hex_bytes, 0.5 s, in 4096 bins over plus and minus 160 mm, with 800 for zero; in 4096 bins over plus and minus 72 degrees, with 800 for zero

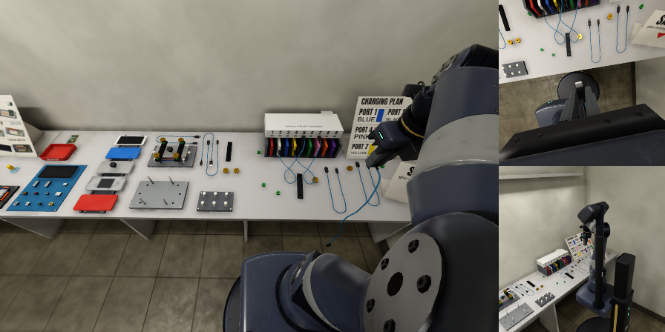R 302 355 292, -2 99 16, 99 0 11, 15. Base. Head 0 52. Camera 1541, 0 79 62, 100 0 0

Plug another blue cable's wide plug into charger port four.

AF07ADD857F98497FEFFF800800800800800
